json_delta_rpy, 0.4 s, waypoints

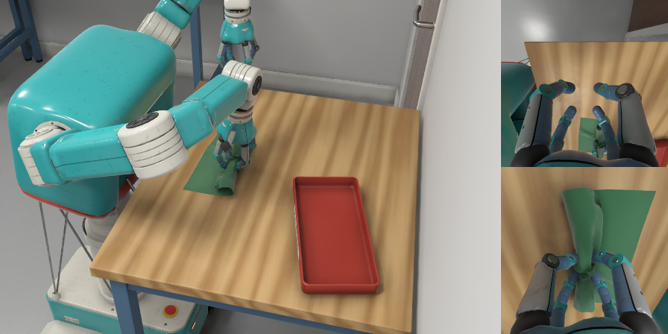R 389 -57 23, -8 0 -100, -74 67 6, 26, tips 0 -19 124, 21 0 124, 0 20 124, -19 0 124. L 311 211 110, 1 0 -100, 66 75 1, 41, tips 0 27 123, 27 0 123, 0 -27 123, -27 0 123. Camera 730 -1033 856, -23 74 -64, 95 30 1

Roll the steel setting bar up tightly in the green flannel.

{"right": {"position": {"x": -5.7, "y": -1.8, "z": 0.0}, "rotation": {"roll": 2.8, "pitch": -39.5, "yaw": -0.7}, "grip": 0.08, "thumb": {"thumb_x": 0.0, "thumb_y": 12.8, "thumb_z": -5.5}, "index": {"index_x": -18.1, "index_y": 0.0, "index_z": -8.5}, "middle": {"middle_x": 0.0, "middle_y": -18.2, "middle_z": -8.4}, "ring": {"ring_x": 17.1, "ring_y": 0.0, "ring_z": -8.2}}, "left": {"position": {"x": -0.9, "y": -0.6, "z": 0.4}, "thumb": {"thumb_x": 0.0, "thumb_y": -0.2, "thumb_z": 0.0}, "index": {"index_x": 0.2, "index_y": 0.0, "index_z": 0.1}, "middle": {"middle_x": 0.0, "middle_y": 0.2, "middle_z": -0.1}, "ring": {"ring_x": -0.9, "ring_y": 0.0, "ring_z": 0.5}}}
